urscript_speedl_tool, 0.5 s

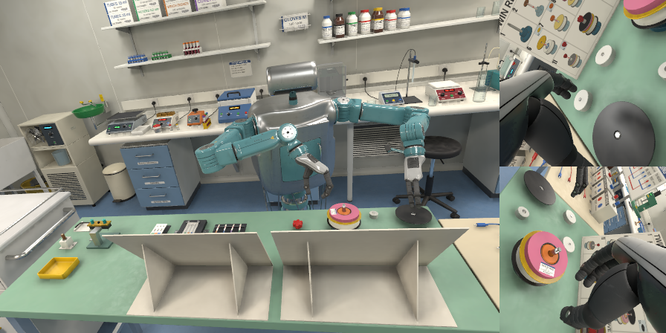R 152 553 859, -11 97 -21, 84 -2 -54, 41, tips 15 18 125, 21 74 125, 4 75 126. L 487 619 865, 16 98 -9, 42 2 91, 96, tips 15 27 115, 21 -120 115, 4 -120 117. Base. Camera 715, -6 44 90, 99 14 0

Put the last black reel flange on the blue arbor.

speedl(in_tool([-0.077, -0.136, -0.037, 0.08, -0.42, 0.12]), a=5) # right
rq_move(167) # right
set_thumb([0.000, 0.012, -0.002]) # right
set_index([0.000, -0.005, -0.001]) # right
set_middle([0.000, -0.004, -0.001]) # right
speedl(in_tool([-0.001, 0.008, 0.028, 0.01, 0.05, 0.00]), a=5) # left
rq_move(0) # left
set_thumb([0.000, 0.000, 0.000]) # left
set_index([0.000, 0.000, 0.000]) # left
set_middle([0.000, 0.000, 0.000]) # left
set_base([0.000, 0.000, 0.000])
